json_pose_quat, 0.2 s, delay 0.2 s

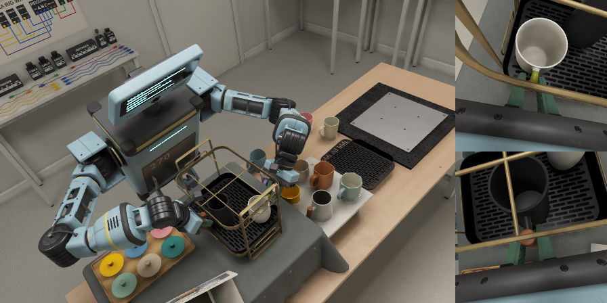R 469 -107 333, -1 55 -83, 100 0 -1, 18. L 561 98 322, 1 -58 -81, -100 -2 0, 19. Base. Camera 1076 -361 1237, -60 39 -69, 66 73 -16
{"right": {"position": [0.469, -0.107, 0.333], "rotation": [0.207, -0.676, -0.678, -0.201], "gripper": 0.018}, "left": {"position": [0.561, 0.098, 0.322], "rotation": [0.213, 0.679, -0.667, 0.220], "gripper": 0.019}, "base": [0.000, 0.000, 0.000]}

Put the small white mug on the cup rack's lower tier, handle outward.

{"right": {"position": [0.469, -0.108, 0.328], "rotation": [0.207, -0.676, -0.678, -0.202], "gripper": 0.000}, "left": {"position": [0.560, 0.099, 0.318], "gripper": 0.000}}
